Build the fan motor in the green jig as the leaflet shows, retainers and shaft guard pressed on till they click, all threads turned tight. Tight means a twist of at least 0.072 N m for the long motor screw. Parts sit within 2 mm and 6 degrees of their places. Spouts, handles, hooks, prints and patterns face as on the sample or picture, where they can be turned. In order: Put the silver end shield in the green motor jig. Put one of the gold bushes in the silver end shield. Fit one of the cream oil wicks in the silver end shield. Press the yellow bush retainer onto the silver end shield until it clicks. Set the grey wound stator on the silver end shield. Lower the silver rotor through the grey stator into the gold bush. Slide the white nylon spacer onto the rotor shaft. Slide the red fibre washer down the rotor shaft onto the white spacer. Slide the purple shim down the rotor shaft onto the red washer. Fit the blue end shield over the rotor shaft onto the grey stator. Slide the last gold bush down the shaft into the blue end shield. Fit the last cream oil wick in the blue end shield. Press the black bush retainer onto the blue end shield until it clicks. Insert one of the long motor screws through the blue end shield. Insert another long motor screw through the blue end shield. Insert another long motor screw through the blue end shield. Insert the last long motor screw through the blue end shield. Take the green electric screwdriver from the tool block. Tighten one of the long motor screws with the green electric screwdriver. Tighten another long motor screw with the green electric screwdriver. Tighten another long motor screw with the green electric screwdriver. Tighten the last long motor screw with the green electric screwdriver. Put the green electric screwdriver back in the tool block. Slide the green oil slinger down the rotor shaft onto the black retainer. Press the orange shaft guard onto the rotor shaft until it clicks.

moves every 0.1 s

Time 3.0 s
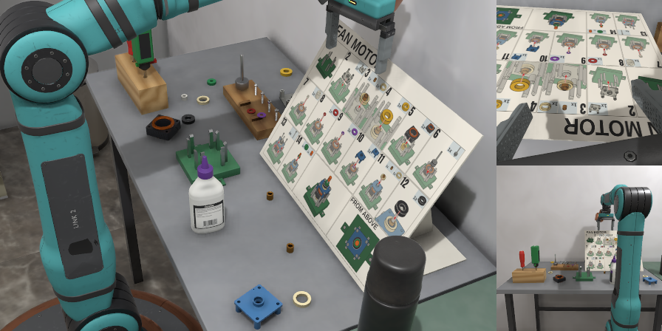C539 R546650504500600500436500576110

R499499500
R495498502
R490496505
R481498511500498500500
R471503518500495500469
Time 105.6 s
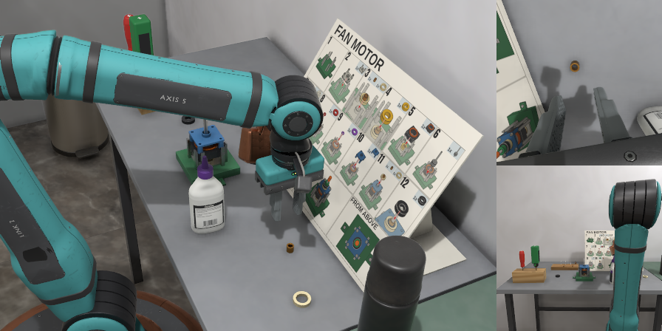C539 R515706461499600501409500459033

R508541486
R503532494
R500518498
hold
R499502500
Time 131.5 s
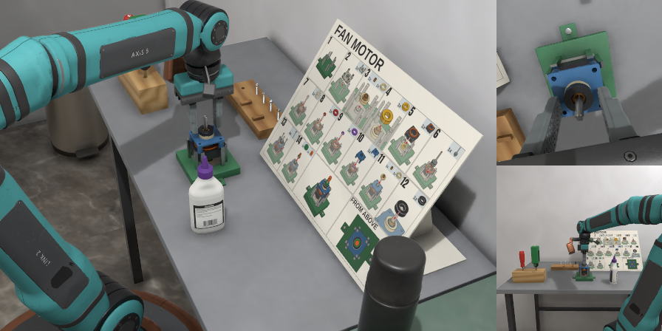C539 R475699521500600500409500459041

R507459507500500500487
R518460517
R529468527
R540485537
R546500543
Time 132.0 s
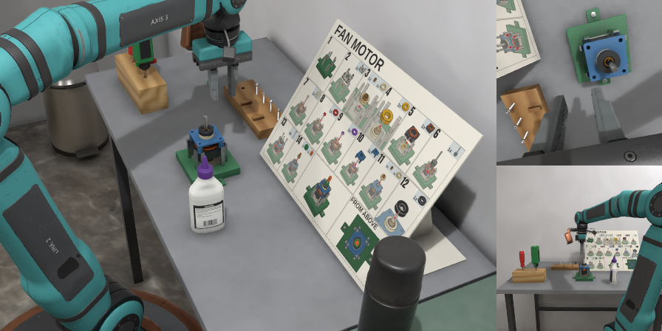C539 R486686531499600500409499459028

R548514544
R547522543
R545528541
R542532539
R537535534
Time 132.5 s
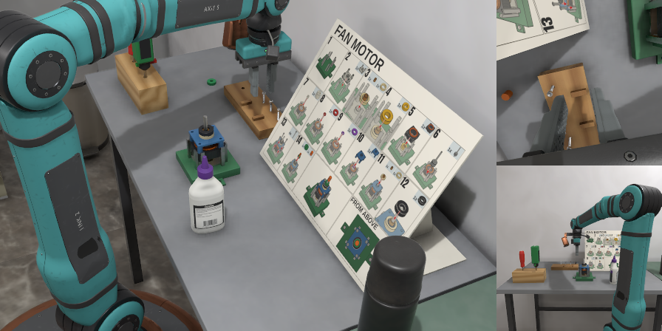C539 R507698550499600500409499459028

R530535528
R519530518
R510523509
R503513503
hold
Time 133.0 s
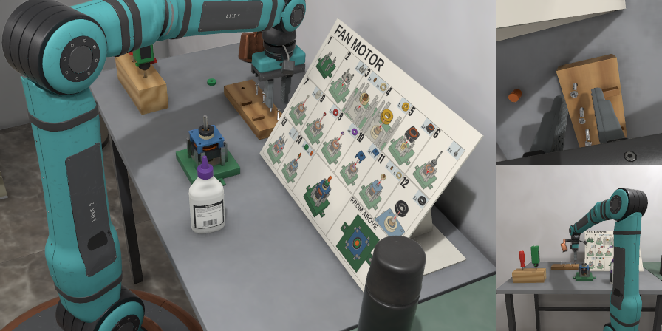C539 R514709556499600500409499459028

hold
hold
R502504500
R503510501
R503513501
R502511501
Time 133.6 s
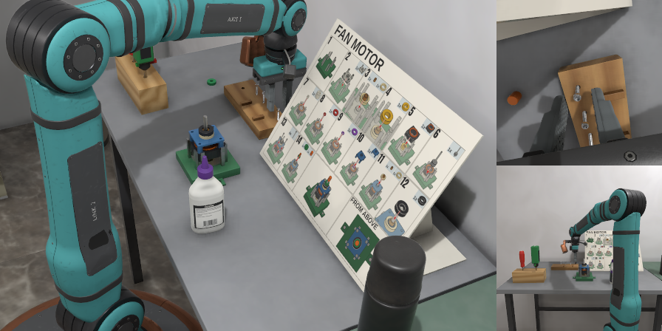C539 R515712557499600500409499459028

R501506500
hold
R499500499
R499499499500500499472
hold
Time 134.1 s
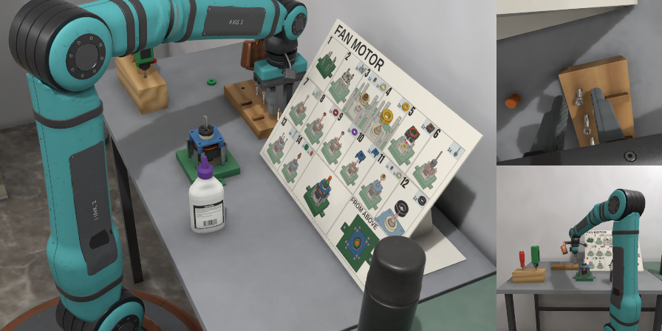C539 R515714557500600500409500459018

hold
hold
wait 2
R500492499
R500485499
R499477499
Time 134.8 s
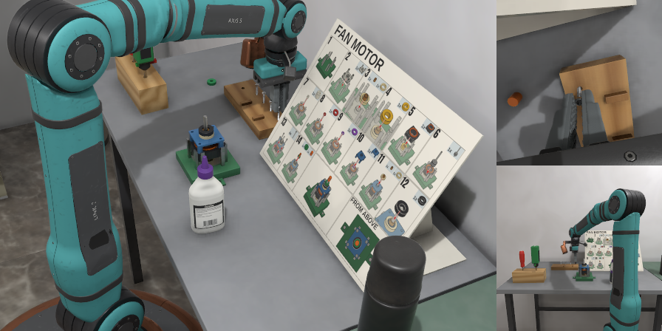C539 R515713557500600500409500459008

R497473497500499500500
R490468488500496500500
R482466477500491500500
R472465465500486500500
R466466458500483500500
